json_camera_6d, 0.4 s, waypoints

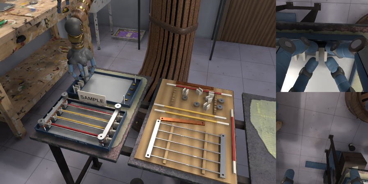R -417 -562 1415, 1 76 65, 63 50 -59, 195, tips 0 -110 179, 109 0 179, 0 109 179, -109 0 179. L -292 -84 1164, 1 76 65, -50 -56 66, 27, tips 0 23 178, 24 0 178, 0 -24 178, -22 0 177. Camera 730, -1 -76 -65
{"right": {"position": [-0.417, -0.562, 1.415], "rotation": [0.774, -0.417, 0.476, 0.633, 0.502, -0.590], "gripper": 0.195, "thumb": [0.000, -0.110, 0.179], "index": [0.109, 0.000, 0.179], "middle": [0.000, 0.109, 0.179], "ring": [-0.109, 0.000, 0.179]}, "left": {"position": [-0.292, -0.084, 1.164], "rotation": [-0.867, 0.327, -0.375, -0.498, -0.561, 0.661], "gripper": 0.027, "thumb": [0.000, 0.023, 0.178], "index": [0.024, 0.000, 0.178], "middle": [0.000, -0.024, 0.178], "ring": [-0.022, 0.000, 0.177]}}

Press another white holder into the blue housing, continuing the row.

{"right": {"position": [-0.417, -0.562, 1.415], "rotation": [0.774, -0.417, 0.476, 0.633, 0.503, -0.588], "gripper": 0.195, "thumb": [0.000, -0.110, 0.179], "index": [0.109, 0.000, 0.179], "middle": [0.000, 0.109, 0.179], "ring": [-0.109, 0.000, 0.179]}, "left": {"position": [-0.292, -0.090, 1.159], "rotation": [-0.867, 0.330, -0.373, -0.498, -0.559, 0.663], "gripper": 0.034, "thumb": [0.000, 0.026, 0.177], "index": [0.028, 0.000, 0.177], "middle": [0.000, -0.027, 0.178], "ring": [-0.025, 0.000, 0.177]}}
